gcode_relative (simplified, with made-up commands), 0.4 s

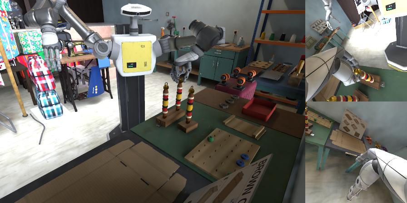R 424 -473 1079, 0 0 -100, 100 0 0, 104, tips 9 -10 133, 25 112 135, 7 113 135, -11 113 131. L 612 86 1007, 1 0 -100, 37 93 0, 17, tips 16 -33 134, 25 -66 136, 7 -67 135, -11 -47 60. Base. Camera 1362 -345 1305, -84 32 -44, 35 94 1

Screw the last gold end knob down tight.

T1 G91 G1 X-0.1 Y-0.8 Z-0.3
T2 G91 G1 X-0.4 Y-1.5 Z-0.3 A-0.4 B-0.2 C-35.5 S2.1
